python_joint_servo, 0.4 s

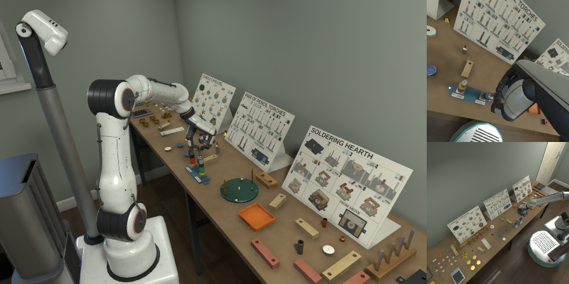R joints -55 7 107 -44 64 51, 408 407 157, -20 -2 -98, 98 0 -20, 0, tips 24 52 155, 26 79 158, 9 64 88, -14 61 79, -31 60 72. Torso joints 457. Base. Camera 153 -734 827, 24 85 -48, 95 -30 -7
arm.servo_j([-0.968, 0.125, 1.869, -0.763, 1.115, 0.893])
arm.gripper.move(0.000)
arm.move_thumb(0.024, 0.052, 0.155)
arm.move_index(0.026, 0.079, 0.158)
arm.move_middle(0.009, 0.064, 0.088)
arm.move_ring(-0.014, 0.061, 0.079)
arm.move_little(-0.031, 0.060, 0.072)
torso.move(0.457)
base.move(0.000, 0.000, 0.000)

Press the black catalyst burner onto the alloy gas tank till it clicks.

arm.servo_j([-0.968, 0.128, 1.872, -0.763, 1.108, 0.899])
arm.move_thumb(0.025, 0.060, 0.152)
arm.move_index(0.027, 0.071, 0.153)
arm.move_middle(0.009, 0.064, 0.089)
arm.move_ring(-0.015, 0.061, 0.079)
